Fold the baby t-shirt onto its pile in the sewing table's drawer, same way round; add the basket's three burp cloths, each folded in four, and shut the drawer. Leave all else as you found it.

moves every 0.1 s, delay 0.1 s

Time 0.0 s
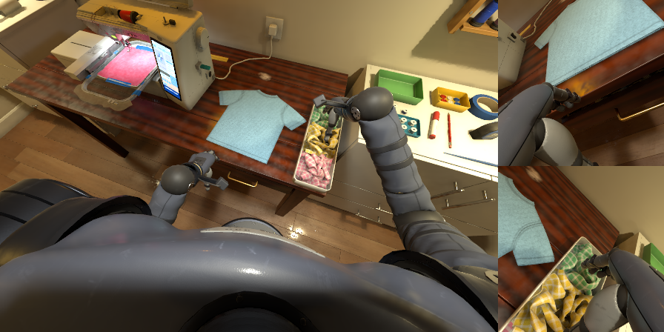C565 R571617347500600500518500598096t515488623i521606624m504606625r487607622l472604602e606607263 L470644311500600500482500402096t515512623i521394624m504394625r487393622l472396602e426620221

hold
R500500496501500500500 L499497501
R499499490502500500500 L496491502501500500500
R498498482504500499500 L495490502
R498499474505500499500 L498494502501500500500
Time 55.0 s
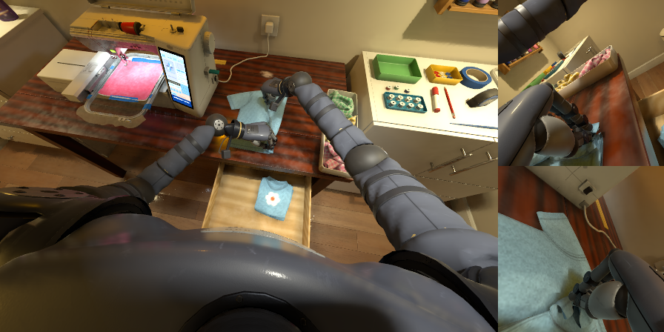C565 R524639394504597524427486567000t513546624i522546624m503552628r487546622l473549609e576593297 L524641338547588502412548496000t515460624i521449626m506449625r487453622l472451609e424618283

R503499500 L507499500500500507500
R504499499 L510500499499501509500
R504498498 L514500499499501511500
R505498498 L517501499500500514500
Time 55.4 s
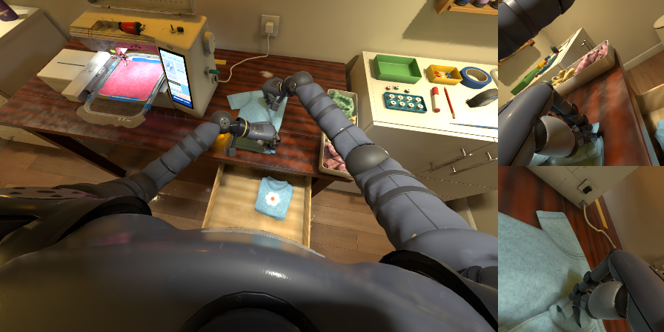C565 R525639394504597524427486567000t513546624i522546624m503552628r487546622l473549609e577593297 L526641337539592502408539496000t515459624i521449626m506449625r487453622l472451609e426617287

R506498498499500500500 L518501500500499514500
R506498498 L519501500500500512500
R506497498499500500500 L518501499500500510500
R505498498498500500500 L515501499500500508500
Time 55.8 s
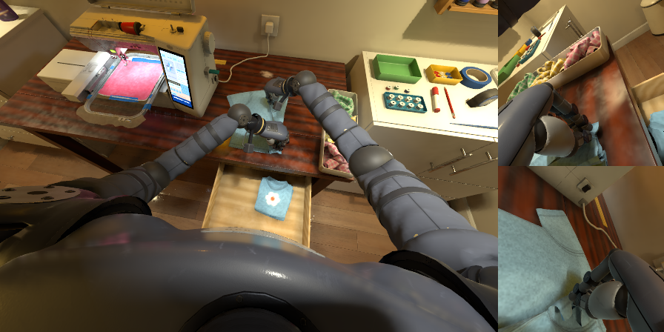C565 R527638393504597524427487567000t513546624i522546624m503552628r487546622l473549609e579594296 L534642337520598501402520496000t515459624i521449626m506449625r487453622l472451609e436614296

R504498499 L510500499500500505500
R503499500499500500500 L507500500500500503500
L504500500500500502500
hold
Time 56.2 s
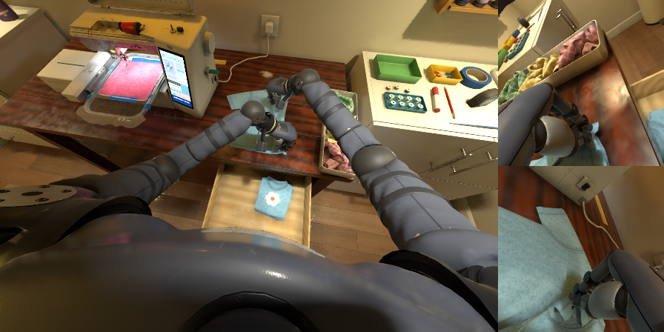C565 R529638393504598521427488567000t513546624i522546624m503552628r487546622l473549609e580593296 L538643337511599501401511496000t515459624i521449626m506449625r487453622l472451609e442613299

hold
Lt506464480
hold
L499500500500500499500
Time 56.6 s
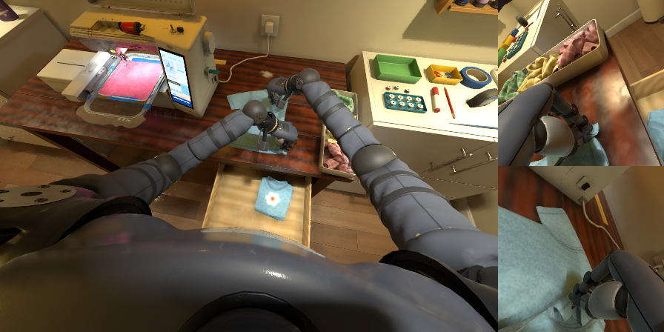C565 R529638393504598521427489567000t513546624i522546624m503552628r487546622l473549609e580593296 L539642337510600501401510496000t513458624i521450626m506448626r487453622l472451609e443613300

R499500500 L496500500500500497500
R497501500501500500500 L493499500500500495500
R496502501502500500500 L490498501500500492500
R495503501 L487499501500500489500
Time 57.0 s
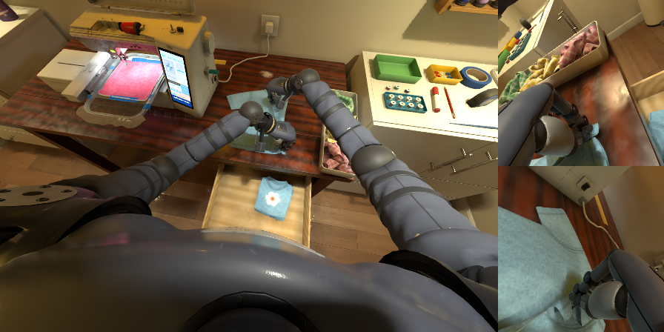C565 R529638393504598522427488567000t513546624i522546624m503552628r487546622l473549609e580593296 L537642337514599501401514496000t513457624i521450626m506448626r487453622l472451609e440613298

R495504501501500500500 L485500500500500487500
R494504501502500500500 L485500500501500485500
R495503501 L485501500501500484500
R496503501 L486501500500500485500
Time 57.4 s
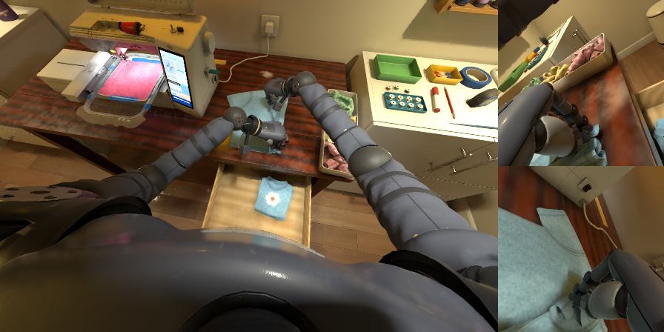C565 R527639394504597524427486566000t513546624i522546624m503552628r487546622l473549609e578594296 L532642337533594502406533496000t513457624i521450625m506448626r487453622l472451609e431616291

R497503502 L488502501500500485500
R498503502 L489502501500500485500
R498502501 L491502500501500487500
R498501500 L494502500501500490500
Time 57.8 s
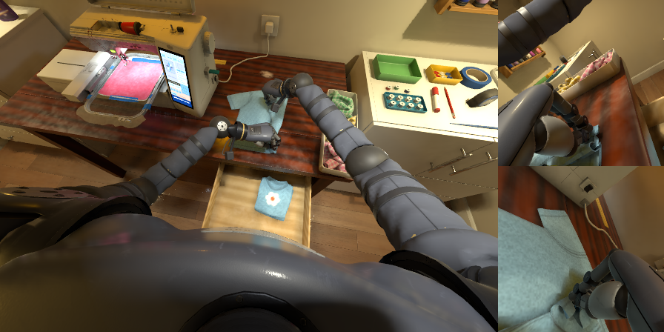C565 R525641394504597525427486566000t513546624i522546624m503552628r487546622l473549609e576594297 L527642338554584502416554496000t513457623i521450625m506447626r487453622l472451609e426619282

L496502500500500492500
L498501500500500495500
R500501500 L499500500500500498500
hold
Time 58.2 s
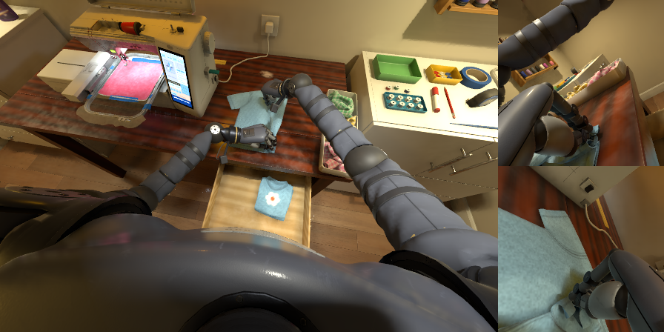C565 R525641394504597525427486566000t513546624i522546624m503552628r487546622l473549609e576594297 L525642338564577503423564497000t513457623i521450625m506447626r487453622l472451609e426621278

hold
R499499500 L501498500500500504500
Rt506528485i498487493m502488493r500503500l499503501 L501496500500500508500t506472485i498516492m499509495r500497500l500498500
R499498500t504507495i500503500m501501497r500510500l498510501 L500495500499500510500t504492495i499500498m498499498r500493499l499491501
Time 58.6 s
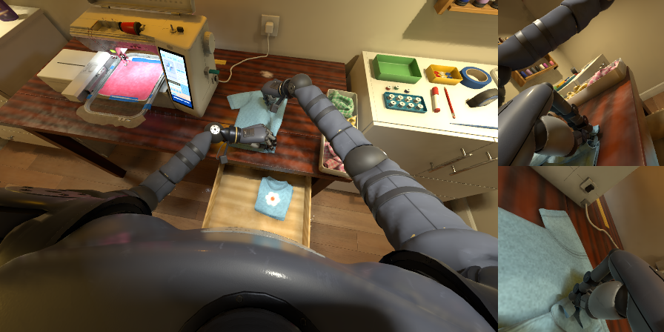C565 R524641394504597525427486566000t513546624i522546624m503552628r487546622l473549609e576594297 L525642338562578503422562497000t513457623i521450625m506447626r487453622l472451609e426620279

Rt502486501i501515501m500512498r499521502l499516501 L499495500499500509500t503511500i499492498m498489499r499483500l499485501
R499499501t502480501i500512499m500513498r500515500l501516500 L500496500500500505500t503517502i500484501m499488500r500487500l500484500
Rt502478502i500514501m500512499l501510499 Lt504519502i500484500m500489500r501491500l501490499
R500500500t500490501i499508501m500505500r501504499l501505499 L500500500t501510501i500490500m500495500r501494500l501494499
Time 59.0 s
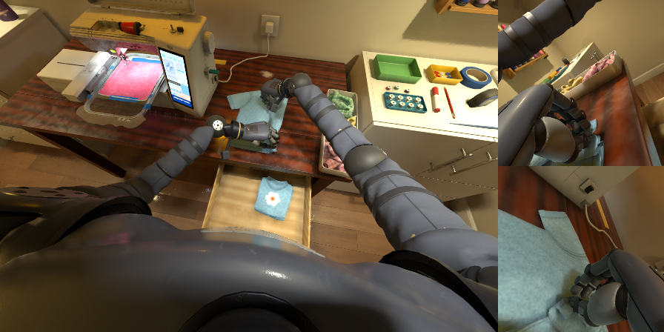C565 R524641395504597525427486566009t515536624i522558625m504562625r487564623l471564610e575594297 L525640338552585502415553496010t515465623i521442625m504438625r487439622l471436610e423618283

Rt500498500 Lt500503500i500498500
Ri500502500r500502500 Lt499499500
hold
Lt500499500
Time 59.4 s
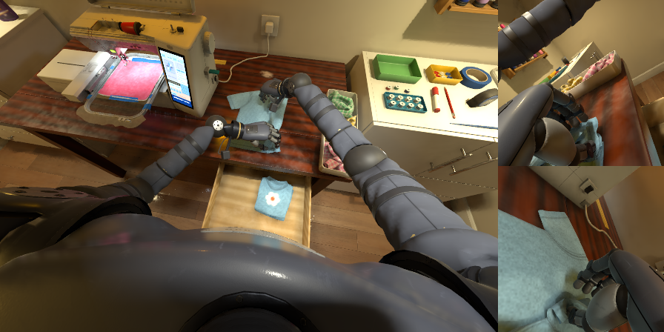C565 R524641395504597525427486566026t515526624i521567626m504567625r488567622l472569609e575594297 L525640338552585502415553496026t515474624i521433626m504433625r488433622l472431609e423618283

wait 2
R500497500 L499498500500499502500
R500494499499500500500 L498495500500497503500
R501491499 L498492501499495505500
R501489499 L497490501499493507500
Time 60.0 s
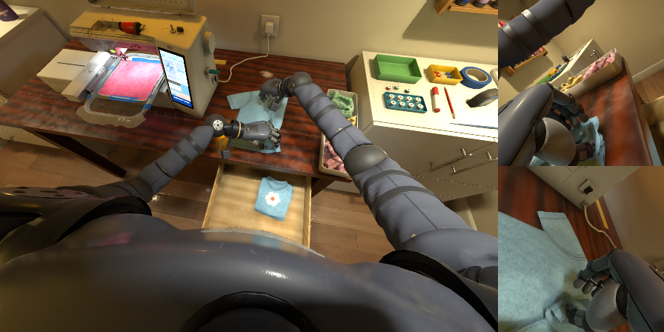C565 R524639394504597524427486566026t515526624i521567626m504567625r487567622l472569609e576593297 L524639338550586504414551494025t515473624i521433626m504433625r488433622l472431609e422617283

R501486498499500500500 L494488502499492509500
R501484496 L492487502498490510500
R501485495499500500500 L491486503498489510500
R503486494498500500500 L489486504498489510500
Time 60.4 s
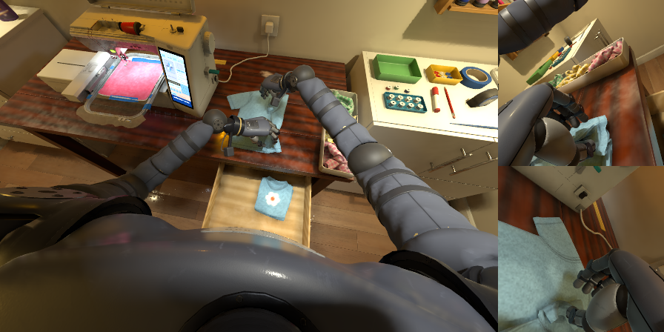C565 R524634393504597523427487567026t515526624i521567626m504567625r487567622l472569609e578592297 L521635339538592507410539482025t515473624i521433626m504433625r488433622l472431609e420615285

R505487493497499501500 L487487505498488508500
R506488491496498501500 L486488505497487506500
R509489487495498500500 L485489504496486505500
R512489484495498500500 L483489505496486505500
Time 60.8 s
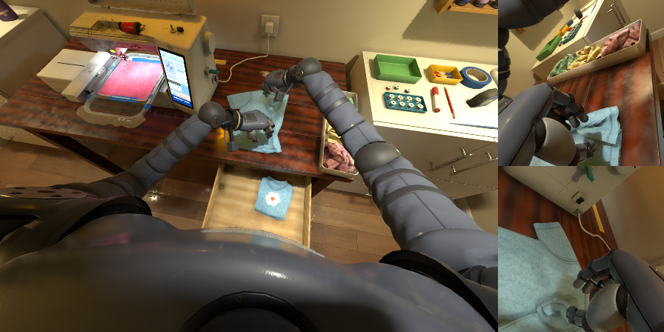C565 R526628390503598519426489566026t515526624i521567626m504567625r487567622l472569609e582591297 L515629341525596509411527464025t515473624i521433626m504433625r488433622l472431609e419614286

R516490480496498501500 L481490506496487505500
R520491477496498501500 L479490507497487505500
R523491474495498501500 L477490507497486506500
R524491471495498501500 L476490507496486506500
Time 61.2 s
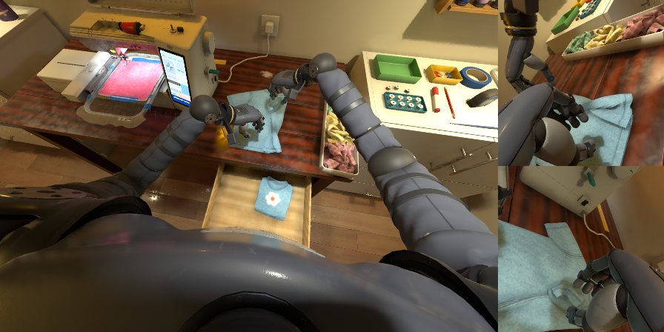C565 R533623381502599513424493564026t515526624i521567626m504567625r487567622l472569609e590592293 L506625343516598508419518444025t515473624i521433626m504433625r488433622l472431609e418613287

R526492469495498501500 L475491508496487505500
R528493468495498500500e531498480 L475492508497488505500
R528494468495498500500 L475492508497488504500
R527495468496498501500 L475492507497489504500
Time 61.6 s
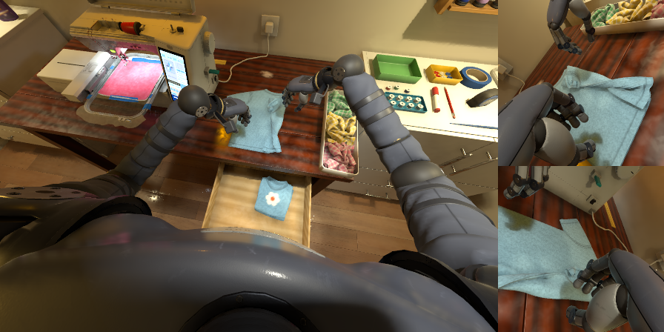C565 R545619368501600507422497562026t515526624i521567626m504567625r487567622l472569609e603592285 L495621347507600505431508428025t515473624i521433626m504433625r488433622l472431609e415611288

R524496472497499501500 L478494507497491504500
R520498477497499500500 L482496506498492503500
R515498483497499500500 L486498504499494502500
R510499488 L490498503499496502500
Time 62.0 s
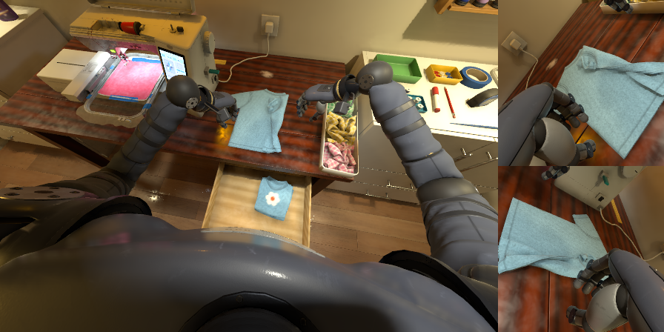C565 R556618355500600502421499561026t515526624i521567626m504567625r487567622l472569609e614591276 L485618350502600501443502418025t515473624i521433626m504433625r488433622l472431609e412609289

R505499494
hold
L500500500
hold
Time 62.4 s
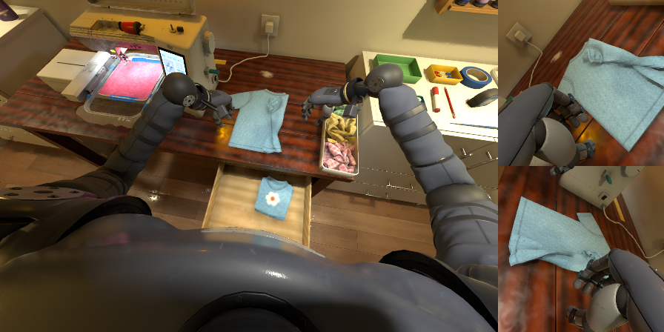C565 R559617352500600501420500561026t515526624i521567626m504567625r487567622l472569609e616591273 L482617350500600500446500416025t515473624i521433626m504433625r488433622l472431609e412608290

Lt500503500i500498500m500498500r500497500l500498500
L503500499500502500500
L507500498500505500500t500502500l500498500
L512500498500507500500
L515501497500509500500
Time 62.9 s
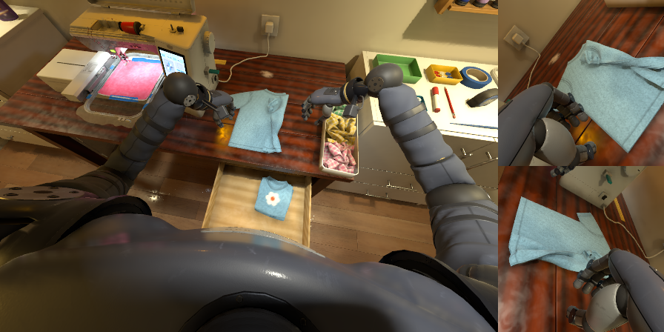C565 R559617352500600500420500561026t515526624i521567626m504567625r487567622l472569609e616591273 L483617350500600500443500418030t515476624i521431626m504431625r488430622l472429609e412608290

L519503496500512500500
L523504496500514500500
L525505495500514500500
L526506495500514500500
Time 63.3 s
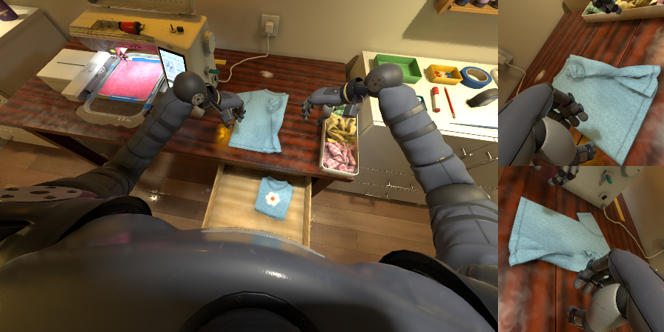C565 R559617352500600500420500561026t515526624i521567626m504567625r487567622l472569609e616591273 L492619348500600500429500429030t515476624i521431626m504431625r488430622l472428609e416608294

L527507495500515500500
L527508495500515499500
L528509495500514499500
L528510494500514500500
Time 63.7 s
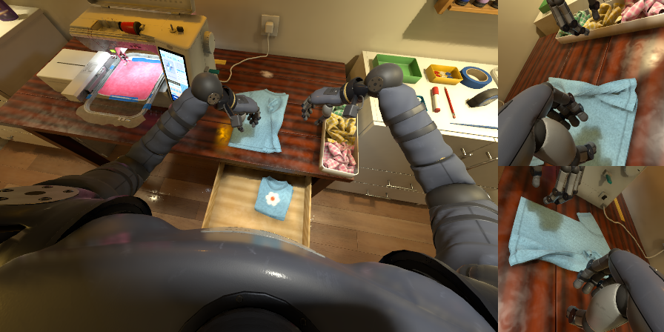C565 R558617352500600500420500561026t515526624i521567626m504567625r487567622l472569609e616591273 L504622346500600500415500447030t515476624i521431626m504431625r488430622l472428609e422609297

L529510494500514500500e521503506
L529511494500514500500
L531513494500515500500
L534515492500514500500
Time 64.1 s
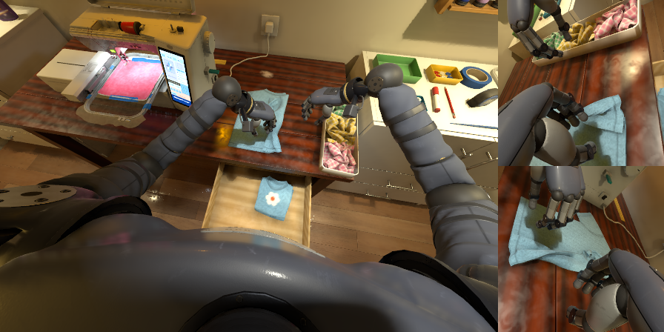C565 R558617352500600500420500561026t515526624i521567626m504567625r487567622l472569609e616591273 L517627344499600500406499467030t515476624i521431626m504431625r488430622l472428609e431609301

L535518492500513501500
L533521492500513501500
L524521493500511501500
L514521496500508501500
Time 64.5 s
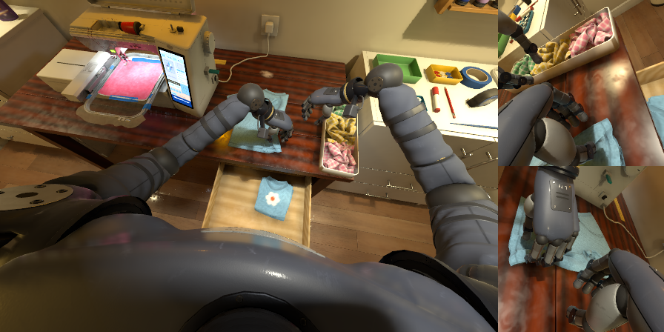C565 R558617352500600500420500561026t515526624i521567626m504567625r487567622l472569609e616591273 L532635341498600500401498488030t515476624i521431626m504431625r488430622l472428609e443609304

L507518498500504500500
L503514499
L500508499
L500502500
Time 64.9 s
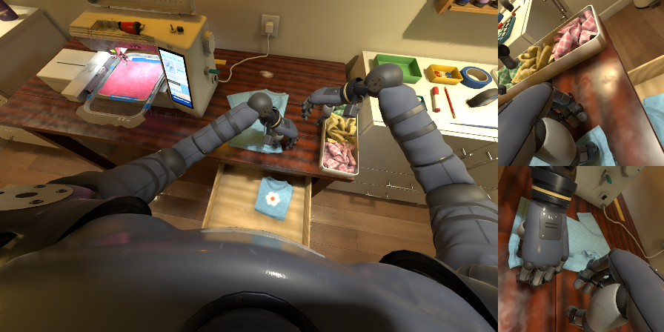C565 R559617352500600500420500561026t515526624i521567626m504567625r487567622l472569609e616591273 L536643340497600500400497496030t515476624i521431626m504431625r488430622l472428609e446610303

hold
hold
L500503500
L500506500
hold
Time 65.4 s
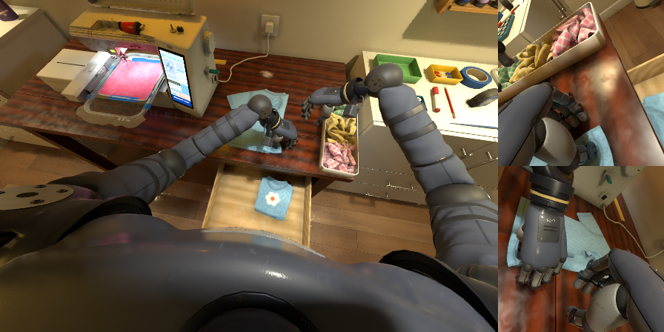C565 R559617352500600500420500561026t515526624i521567626m504567625r487567622l472569609e616591273 L536644340497600500400497495030t515476624i521431626m504431625r488430622l472428609e446611303

L499503500
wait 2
Lt500495500i500506500m500505500r500505500l500505500
hold
Li500506500m500505500r500505500l500505500
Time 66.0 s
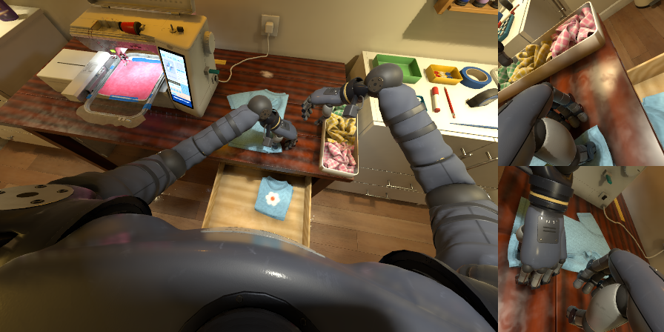C565 R559617352500600500420500561026t515526624i521567626m504567625r487567622l472569609e616591273 L536644340497600500400497496026t515475624i521434626m504433625r488432622l472431609e446611303

Lt500495500i500506500m500505500r500505500l500505500
Li500506500m500505500r500505500l500505500
Lt500495500i500507500m500505500r500505500l500505500
Lt500495500i500507500m500505500r500505500l501505500
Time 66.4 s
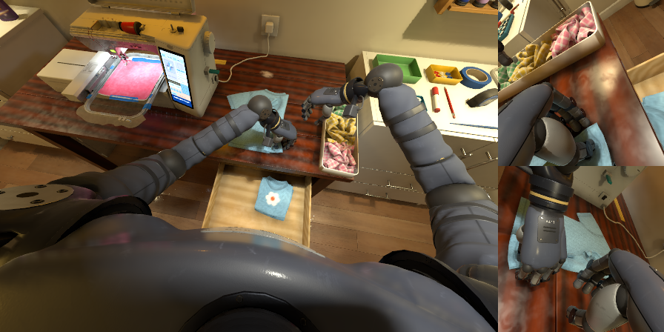C565 R559617352500600500420500561026t515526624i521567626m504567625r487567622l472569609e616591273 L536644340497600500400497495016t515471625i521441626m504440625r488439622l472437609e447611303

Lt500494500i500507500m500505500r500505500l501505500
Lt500493500i500507499m500505500r500506500l500505500
Lt501493499i500507498m500505500r500506500l500505500
Lt501492499m500505500r500506500l500505500
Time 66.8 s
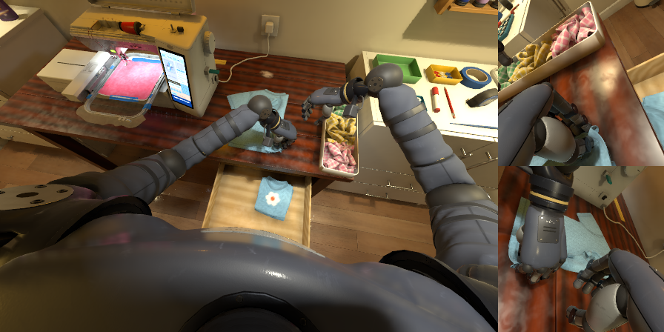C565 R559617352500600500420500561026t515526624i521567626m504567625r487567622l472569609e616591273 L536644340497600500400497495004t514467625i521450626m504446625r488446622l472444609e447611303

Lt501492499m500505500r500506500l500505500
Lt501498500m500505500l500505500
Lt502486495i499507497m500503498
Lt504472488i498515493m501506496
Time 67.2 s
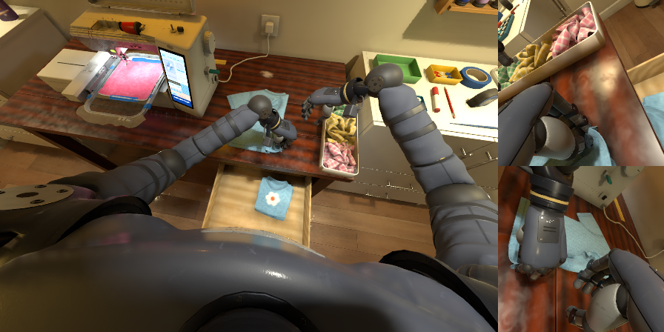C565 R559617352500600500420500561026t515526624i521567626m504567625r487567622l472569609e616591273 L536644340497600500400497495000t514465625i521451625m504451626r488452622l472450610e447611303

Lt506460479i497521489m501509494
hold
hold
Lt506464481
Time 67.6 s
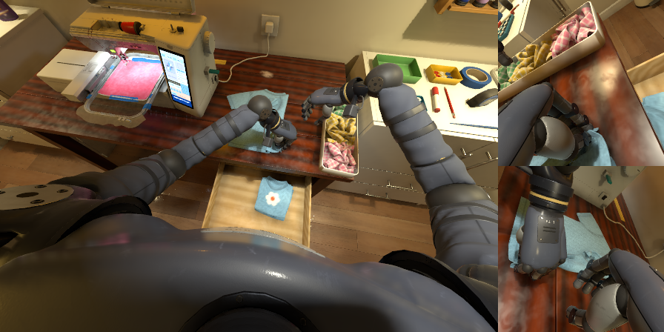C565 R559617352500600500420500561026t515526624i521567626m504567625r487567622l472569609e616591273 L536644340497600500400497496000t514461624i522451625m502452624r488453622l472451609e446611303

hold
Li496522489
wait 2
L501501500
L502498499t506464481
L504494499
L507491499
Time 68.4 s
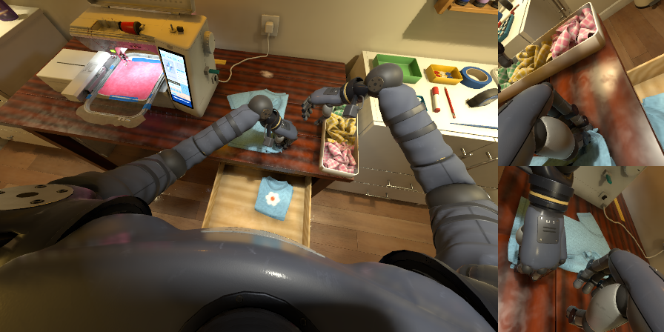C565 R559617352500600500420500561026t515526624i521567626m504567625r487567622l472569609e616591273 L537644339497600500400497495000t513461624i522450625m502452624r488453622l472451609e447611303

L512491498500500499500
L515493498500500498500
L514495499
L512497500500500499500
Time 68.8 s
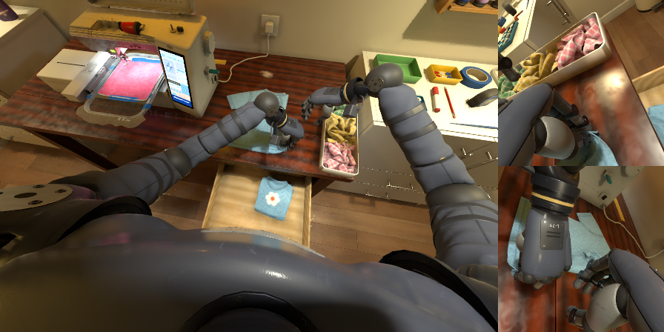C565 R559617352500600500420500561026t515526624i521567626m504567625r487567622l472569609e616591273 L542640339499600500400499496000t513460624i522450626m502452624r488453622l472451609e450610304

L509499500500500499500
L507500499
L503500499500500499500
hold
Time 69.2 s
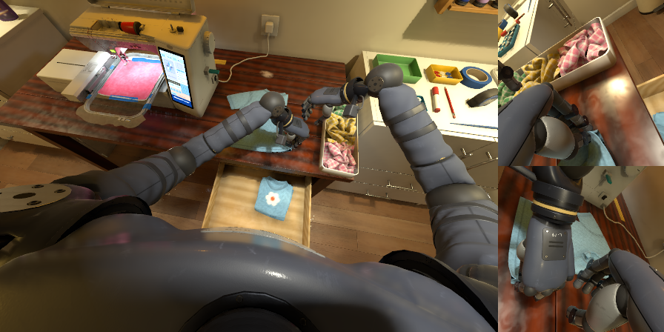C565 R559617352500600500420500561026t515526624i521567626m504567625r487567622l472569609e616591273 L546640339500600500400500496000t513460624i522450626m502452624r488453622l472451609e454609304

hold
L500500500
hold
L499498500500500498500
L497497500501500496500
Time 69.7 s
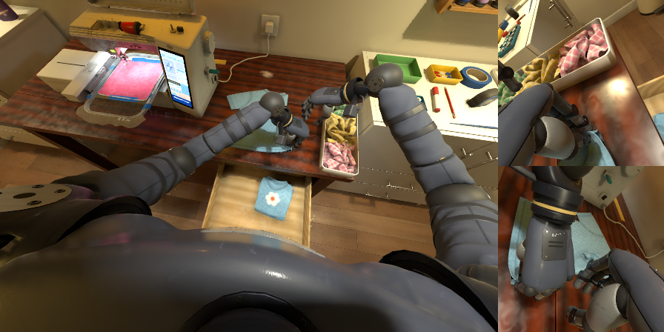C565 R559617352500600500420500561026t515526624i521567626m504567625r487567622l472569609e616591273 L546640339500600500400500495000t513460624i522450626m502452624r488453622l472451609e454609304

L494496500501500493500
L493494500500500491500
L490494500500500489500e479506492
L489494500500500486500e475506490
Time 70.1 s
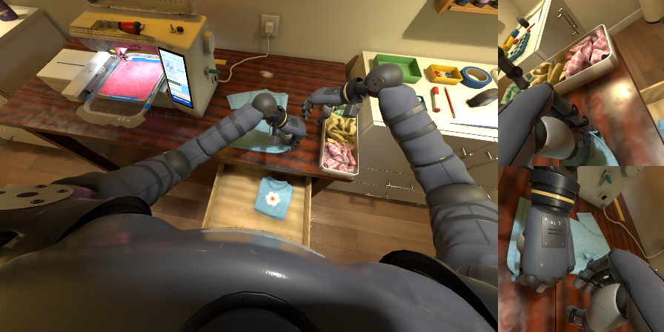C565 R559617352500600500420500561026t515526624i521567626m504567625r487567622l472569609e616591273 L544638339510600501401510496000t513460624i522450626m502452624r488453622l472451609e449611302

L487495499500500486500
L487495499501500486500
L487496499501500486500
L486497499500500486500
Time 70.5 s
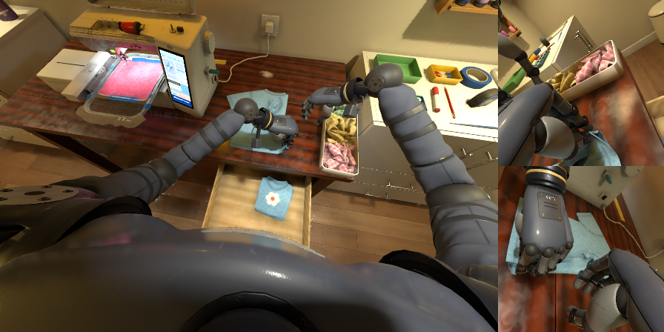C565 R559617352500600500420500561026t515526624i521567626m504567625r487567622l472569609e616591273 L540635338531595502405531496000t513460624i522450626m502452624r488453622l472451609e439615296

L487498500500500487500
L489499500500500490500
L492500500500500493500
L494500500500500495500
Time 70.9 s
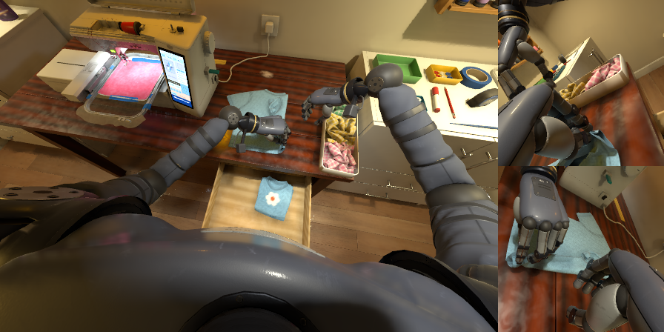C565 R559617352500600500420500561026t515526624i521567626m504567625r487567622l472569609e616591273 L535634338548588502412548496000t513460624i522450626m502452624r488453622l472451609e431617289

L497500500500500497500
L499500500
hold
hold
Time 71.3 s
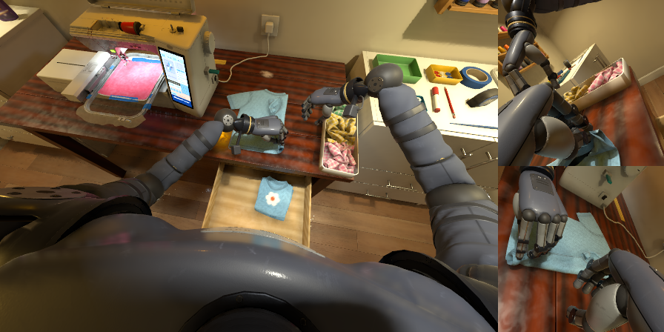C565 R559617352500600500420500561026t515526624i521567626m504567625r487567622l472569609e616591273 L533634338552585503415552496000t513460624i522450626m502452624r488453622l472451609e430618287

L497500500500500498500
L493501500500500496500
L488504499500500493500
L485506499501500490500
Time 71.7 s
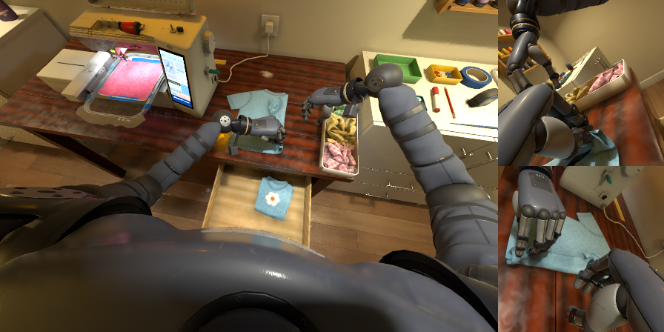C565 R558617352500600500420500561026t515526624i521567626m504567625r487567622l472569609e616591273 L531634338556583502417556496000t513460624i522450626m502452624r488453622l472451609e429618285

L483508500501501489500
L482510500500501490500
L485511500500500492500
L489511500
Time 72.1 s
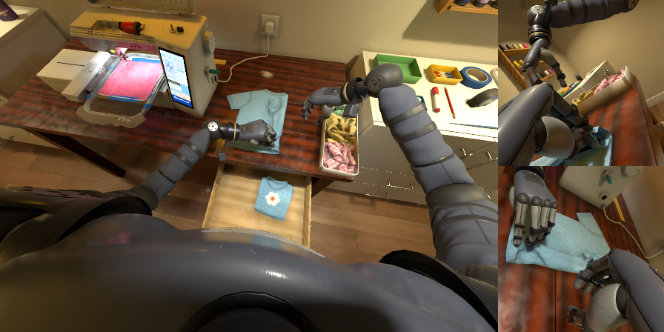C565 R559617352500600500420500561026t515526624i521567626m504567625r487567622l472569609e616591273 L524637338568573503427568497000t513460624i522450626m502452624r488453622l472451609e426621278

L493509500500500498500
L495507500
hold
hold
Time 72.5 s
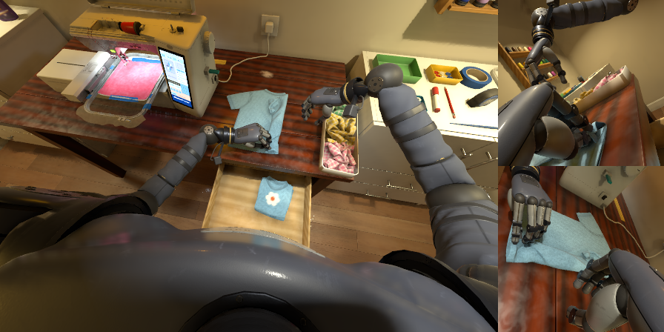C565 R559617352500600500420500561026t515526624i521567626m504567625r487567622l472569609e616591273 L521641338570571503429571497000t513460624i522450626m502452624r488453622l472451609e426622275

hold
hold
L496499500500500505500t506466482i497521489m503508496l500499500
L493498501500500508500t504479491i498510495m502501498r500497499l499495500
L495498501500500505500t502499498i499494499m501490500r499485502l499489500
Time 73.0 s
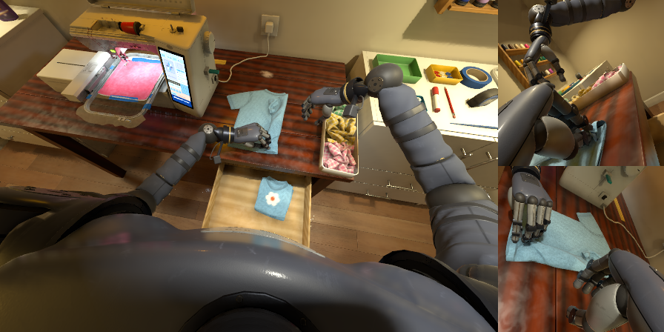C565 R558617352500600500420500561026t515526624i521567626m504567625r487567622l472569609e616591273 L520641338567574503426567497000t513460624i521450626m504451625r488453622l472450609e425621275

Lt502509501i500487500m499488500r500488500l500488500
L500500500t502512501i500486500m500487501l501489500
Lt501511502i500491500m500492501r500495499l501493500
Lt500504501i500498500m500497501
